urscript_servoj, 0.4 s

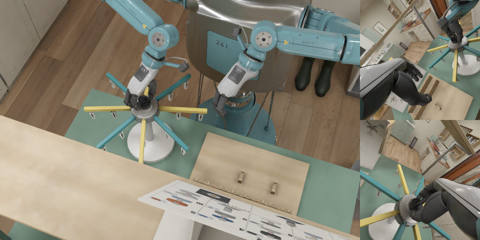R joints 143 35 -119 121 86 -82 108, 469 -177 257, 1 1 -100, 88 -47 0, 32, tips 16 23 124, 21 71 125, 4 69 124. L joints 140 35 -97 118 95 -73 66, 425 69 333, 0 0 -100, -94 34 0, 50, tips 15 -14 124, 21 -80 125, 4 -79 125. Torso joints 299. Base. Camera 1098 232 1400, -46 -21 -86, -38 92 -2
servoj([2.5014, 0.6076, -2.0758, 2.1073, 1.4937, -1.4290, 1.8824]) # right
rq_move(170) # right
set_thumb([0.016, 0.023, 0.124]) # right
set_index([0.021, 0.071, 0.125]) # right
set_middle([0.004, 0.069, 0.124]) # right
servoj([2.4371, 0.6120, -1.6978, 2.0620, 1.6567, -1.2694, 1.1486]) # left
rq_move(122) # left
set_thumb([0.015, -0.014, 0.124]) # left
set_index([0.021, -0.080, 0.125]) # left
set_middle([0.004, -0.079, 0.125]) # left
set_torso([0.299])
set_base([0.000, 0.000, 0.0000])

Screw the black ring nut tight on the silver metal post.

servoj([2.4494, 0.3085, -2.1345, 1.7445, 1.8712, -1.7523, 2.5065]) # right
rq_move(210) # right
set_thumb([0.018, 0.042, 0.119]) # right
set_index([0.021, 0.060, 0.123]) # right
set_middle([0.004, 0.066, 0.123]) # right
servoj([2.4371, 0.6105, -1.6977, 2.0594, 1.6574, -1.2697, 1.1473]) # left
